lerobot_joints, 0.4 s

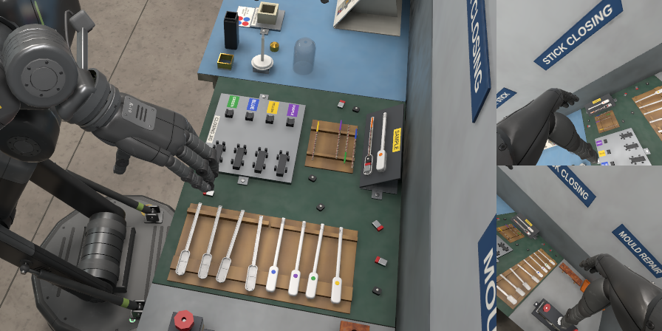R joints 40 112 -9 125 105 -73 31, 312 -383 493, 0 0 -100, 100 0 0, 96, tips 15 -12 123, 21 106 124, 4 106 125, -13 107 122, -28 104 102. L joints 93 13 -61 94 56 -109 66, 489 5 479, 0 0 -100, -100 0 0, 96, tips 15 12 123, 21 -106 124, 4 -106 125, -13 -107 122, -28 -104 102. Torso joints 380. Base. Camera 432 -837 1102, -1 60 -80, 100 2 0
{"right_j1.pos": 40.2, "right_j2.pos": 111.7, "right_j3.pos": -9.4, "right_j4.pos": 125.5, "right_j5.pos": 104.9, "right_j6.pos": -72.9, "right_j7.pos": 30.8, "right_grip.pos": 100, "right_thumb_x.pos": 14.9, "right_thumb_y.pos": -12.0, "right_thumb_z.pos": 123.1, "right_index_x.pos": 21.1, "right_index_y.pos": 105.6, "right_index_z.pos": 124.2, "right_middle_x.pos": 3.9, "right_middle_y.pos": 106.3, "right_middle_z.pos": 125.3, "right_ring_x.pos": -12.6, "right_ring_y.pos": 106.7, "right_ring_z.pos": 121.6, "right_little_x.pos": -28.2, "right_little_y.pos": 104.3, "right_little_z.pos": 102.2, "left_j1.pos": 93.0, "left_j2.pos": 12.9, "left_j3.pos": -60.8, "left_j4.pos": 93.7, "left_j5.pos": 56.2, "left_j6.pos": -109.3, "left_j7.pos": 66.2, "left_grip.pos": 100, "left_thumb_x.pos": 15.1, "left_thumb_y.pos": 12.0, "left_thumb_z.pos": 123.1, "left_index_x.pos": 21.1, "left_index_y.pos": -105.7, "left_index_z.pos": 124.2, "left_middle_x.pos": 4.0, "left_middle_y.pos": -106.2, "left_middle_z.pos": 125.3, "left_ring_x.pos": -12.5, "left_ring_y.pos": -106.9, "left_ring_z.pos": 121.6, "left_little_x.pos": -28.1, "left_little_y.pos": -104.4, "left_little_z.pos": 102.2, "t1.pos": 380.1, "forward.pos": 0.0, "left.pos": 0.0, "turn_left.pos": 0.0}

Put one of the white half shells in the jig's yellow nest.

{"right_j1.pos": 39.0, "right_j2.pos": 111.2, "right_j3.pos": -9.0, "right_j4.pos": 124.7, "right_j5.pos": 104.4, "right_j6.pos": -72.8, "right_j7.pos": 30.5, "right_grip.pos": 100, "right_thumb_x.pos": 14.9, "right_thumb_y.pos": -12.0, "right_thumb_z.pos": 123.1, "right_index_x.pos": 21.1, "right_index_y.pos": 105.6, "right_index_z.pos": 124.3, "right_middle_x.pos": 3.9, "right_middle_y.pos": 106.3, "right_middle_z.pos": 125.3, "right_ring_x.pos": -12.6, "right_ring_y.pos": 106.7, "right_ring_z.pos": 121.6, "right_little_x.pos": -28.2, "right_little_y.pos": 104.3, "right_little_z.pos": 102.2, "left_j1.pos": 93.0, "left_j2.pos": 12.5, "left_j3.pos": -61.1, "left_j4.pos": 92.5, "left_j5.pos": 55.9, "left_j6.pos": -108.7, "left_j7.pos": 65.6, "left_grip.pos": 100, "left_thumb_x.pos": 15.1, "left_thumb_y.pos": 12.0, "left_thumb_z.pos": 123.1, "left_index_x.pos": 21.1, "left_index_y.pos": -105.7, "left_index_z.pos": 124.2, "left_middle_x.pos": 4.0, "left_middle_y.pos": -106.2, "left_middle_z.pos": 125.3, "left_ring_x.pos": -12.5, "left_ring_y.pos": -106.9, "left_ring_z.pos": 121.6, "left_little_x.pos": -28.1, "left_little_y.pos": -104.4, "left_little_z.pos": 102.2, "t1.pos": 380.2, "forward.pos": 44.0, "left.pos": -26.0, "turn_left.pos": -6.2}
